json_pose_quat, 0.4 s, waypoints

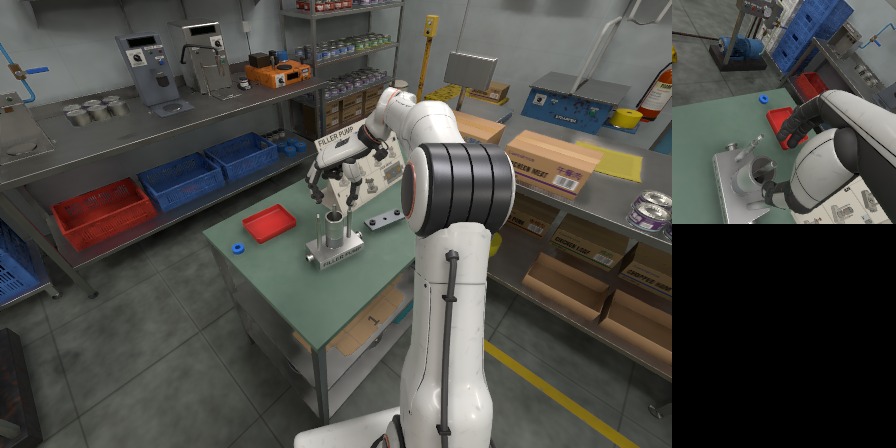R 688 -8 227, 0 2 -100, 42 91 2, 68, tips 22 22 176, 33 111 178, 9 111 178, -14 57 94, -31 56 84. Base. Head -13 42. Camera 24 138 743, 72 -16 -67, -22 -98 0
{"arm": {"position": [0.688, -0.008, 0.227], "rotation": [0.003, -0.216, -0.976, -0.010], "gripper": 0.068, "thumb": [0.022, 0.022, 0.176], "index": [0.033, 0.111, 0.178], "middle": [0.009, 0.111, 0.178], "ring": [-0.014, 0.057, 0.094], "little": [-0.031, 0.056, 0.084]}, "base": [0.000, 0.000, 0.000], "head": [-0.221, 0.737]}

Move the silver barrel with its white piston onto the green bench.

{"arm": {"position": [0.686, -0.008, 0.152], "middle": [0.009, 0.110, 0.178], "little": [-0.030, 0.056, 0.084]}, "head": [-0.223, 0.736]}
